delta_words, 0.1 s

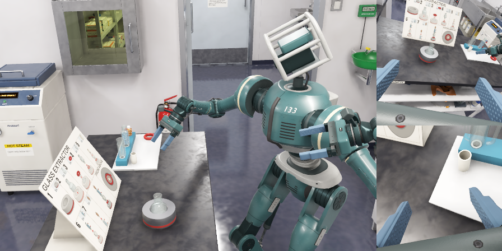R -154 779 1459, -59 73 -36, -52 0 85, 84. L 321 529 965, -91 33 27, 24 -12 96, 110. Base. Camera 887, -1 43 90, 100 3 0

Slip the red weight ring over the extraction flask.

R left 7 down 5 away 55 cw 5 L right 0 B500500500
